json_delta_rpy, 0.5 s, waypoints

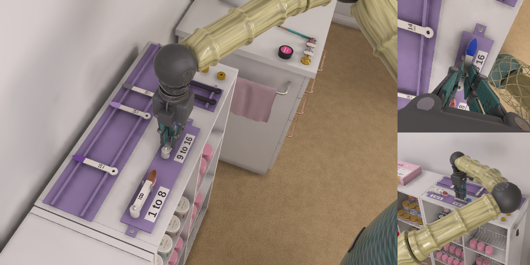R 669 45 52, 0 0 -100, -95 -32 1, 13. Camera 289 515 862, 33 -51 -79, -77 -63 9

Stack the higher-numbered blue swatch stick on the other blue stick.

{"arm": {"position": {"x": 0.4, "y": -0.6, "z": -11.2}, "grip": 0.00}}
